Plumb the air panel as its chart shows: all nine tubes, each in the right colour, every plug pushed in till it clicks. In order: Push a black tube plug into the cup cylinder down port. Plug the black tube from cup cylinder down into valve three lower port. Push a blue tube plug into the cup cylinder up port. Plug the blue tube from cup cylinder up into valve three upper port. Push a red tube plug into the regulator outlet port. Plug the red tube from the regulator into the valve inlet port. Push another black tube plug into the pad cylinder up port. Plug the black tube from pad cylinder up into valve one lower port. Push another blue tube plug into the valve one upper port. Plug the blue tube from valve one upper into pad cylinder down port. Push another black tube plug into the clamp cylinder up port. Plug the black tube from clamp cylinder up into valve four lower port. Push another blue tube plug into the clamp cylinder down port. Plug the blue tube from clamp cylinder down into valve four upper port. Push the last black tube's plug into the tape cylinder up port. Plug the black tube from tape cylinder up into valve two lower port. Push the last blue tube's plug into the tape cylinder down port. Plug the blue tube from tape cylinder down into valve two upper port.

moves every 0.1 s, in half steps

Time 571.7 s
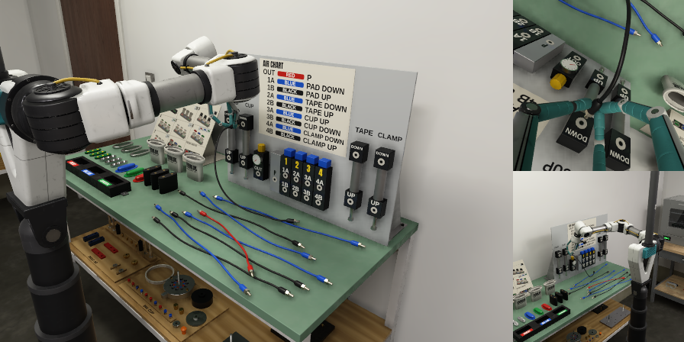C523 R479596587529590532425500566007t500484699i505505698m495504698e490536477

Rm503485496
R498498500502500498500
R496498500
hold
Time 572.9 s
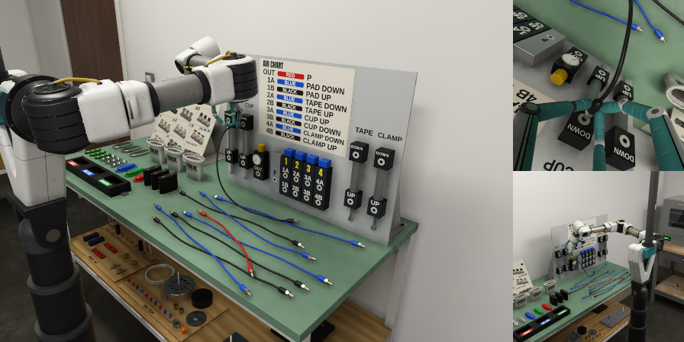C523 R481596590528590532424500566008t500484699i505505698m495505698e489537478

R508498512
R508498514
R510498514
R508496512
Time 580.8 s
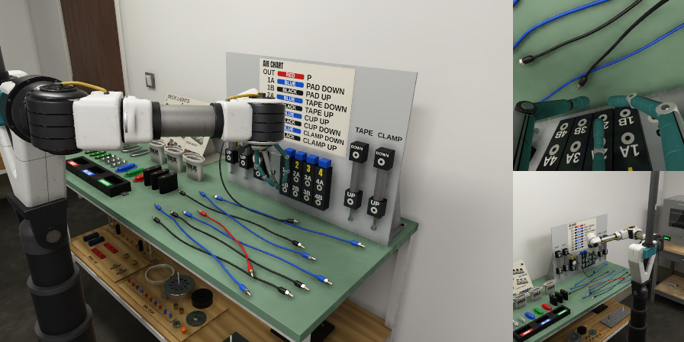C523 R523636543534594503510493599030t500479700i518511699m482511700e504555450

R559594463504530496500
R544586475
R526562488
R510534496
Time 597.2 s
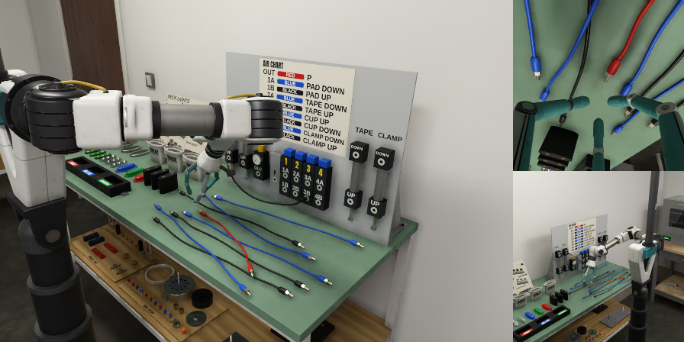C523 R450652556462589526428489431030t500479700i518511700m481511700e503555452

R579504605508460504500
R583500599508468502500e457534583
R573500585506480500500e457526577
R559500567e461518567
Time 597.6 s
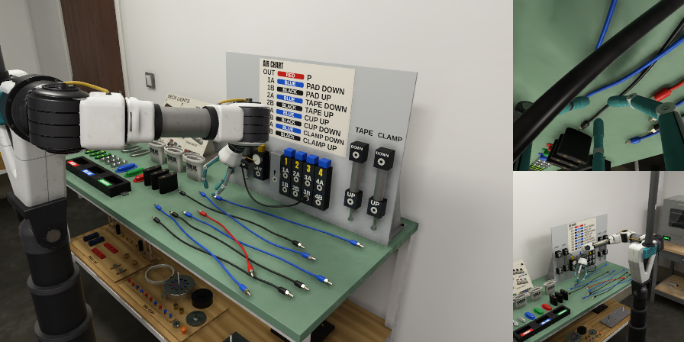C523 R462652570456587522441491420030t500479700i518511700m481511700e496561466

R537498541
hold
R504496506500500498500
hold
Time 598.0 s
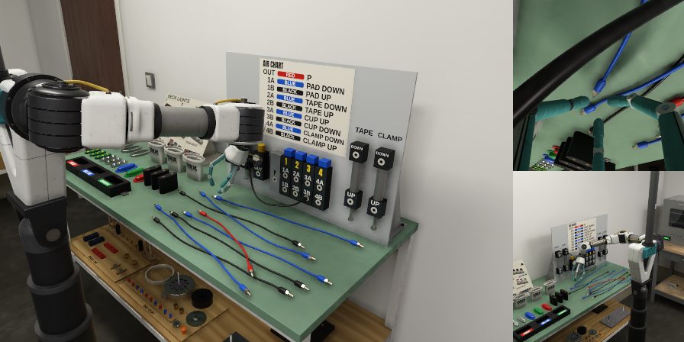C523 R467652575456587522442491419030t500479700i518511700m481511700e493562471

R498498500
hold
R496514500500496500500
R496540500500490500500
R494558500500488500500
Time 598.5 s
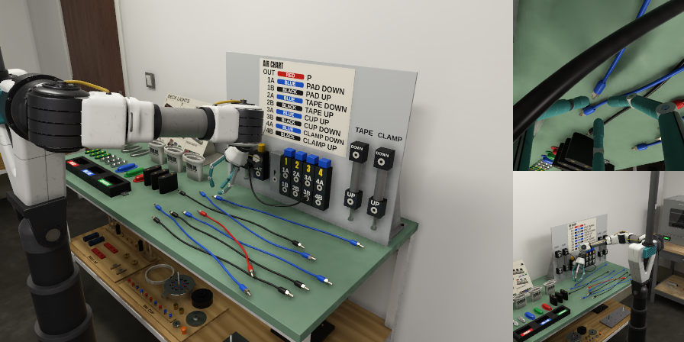C523 R467655575456587522443491418030t500479700i518511700m481511700e492564472

R494556500
R496542500t500506500i496497500m505497500
R498526498
R498518498t500506500i496497500m505497500e492508510
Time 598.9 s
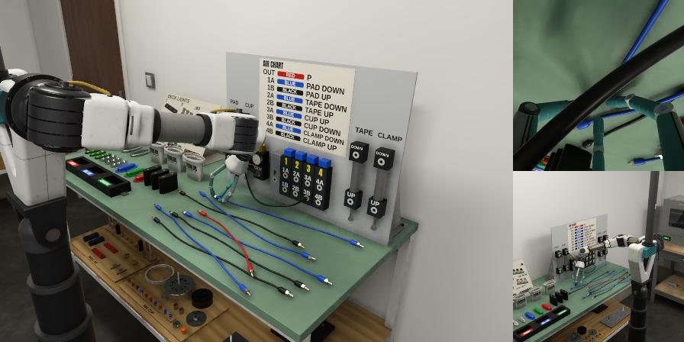C523 R467662576455587520446492416024t500482700i516509700m484509700e489569474

R496514500t500506500i495498500m505497500
R496512500t500501499i497498500m505497499
Ri502500500m505497499
Rt500511496i493493497m511493495
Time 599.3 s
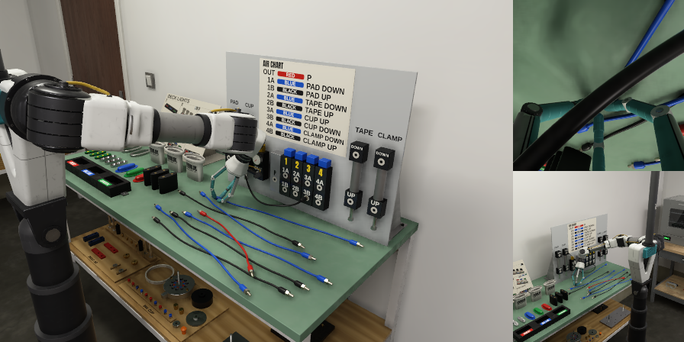C523 R467664575455587520446492416014t500484700i509508698m489507700e489569475

Rt500522492i484487493m521487490
Rt500529489i475481488m528481485
Ri476480487m523480487
R496500498t500526490m519479488
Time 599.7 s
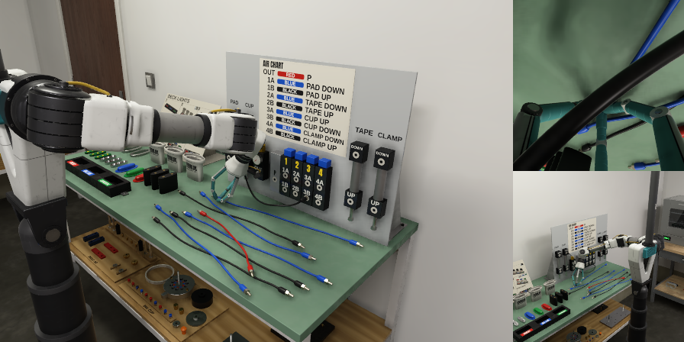C523 R467664576455587520446492416008t500487699i506508697m496507698e488569475

R496492498i479479488
R496480498m518478488
R496468498
R498454498t500520493i489483493m509482493
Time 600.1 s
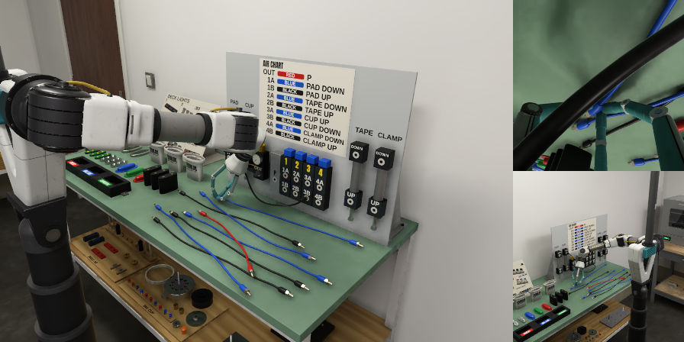C523 R467662575455587520446492416008t500486699i506508697m496507698e489568474

R496446498t500519494m508483494
R498450500i485487493m515487492
hold
R496484500498498500500
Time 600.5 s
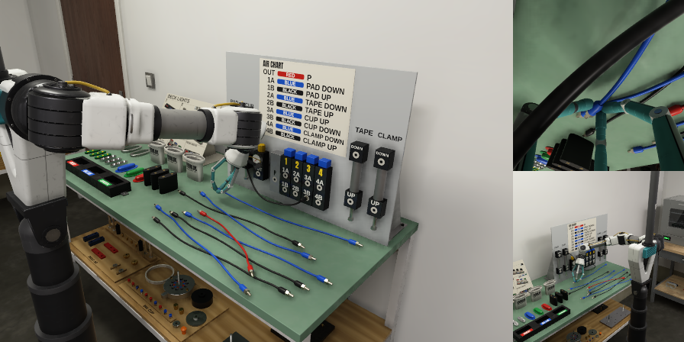C523 R467655575455587520446492416008t500486699i506508698m496507698e491565473

Rt500523492i482485491m518485490
Rt500525490i479484489m521484488
Rt500527489i476482487m523482486
hold
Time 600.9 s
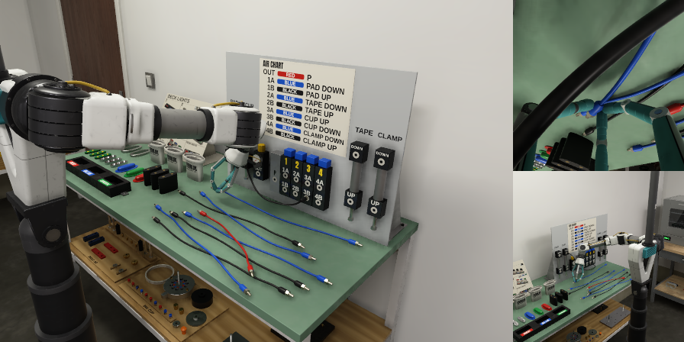C523 R467655575455587519447491416008t500487699i506509697m497508697e491564473

hold
hold
R484492482500508496500e518482478
R468488466500516492500e533468454
R453482451502528488500e547454433
